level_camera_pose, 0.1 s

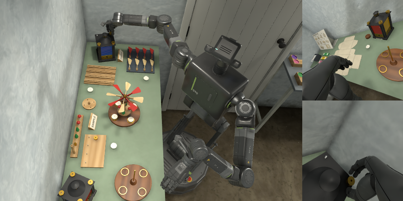R -160 1343 1532, 0 100 0, -46 0 89, 32, tips 11 24 123, 23 71 125, 6 70 125, -10 41 59, -22 40 53. L 223 1234 433, 0 100 0, 74 0 67, 96, tips 15 12 123, 21 -106 124, 4 -106 125, -13 -107 122, -28 -104 102. Base. Camera 1521, 8 81 57, 99 -10 0
R460836633500600500454500589032t500500500i500500500m500500500r500500500l500500500 L556809358500600500574500567096t500500500i500500500m500500500r500500500l500500500 B500500500

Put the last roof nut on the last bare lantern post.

R460834633500600500454500589034t503499501i500501500m500501500r500499505l501499504
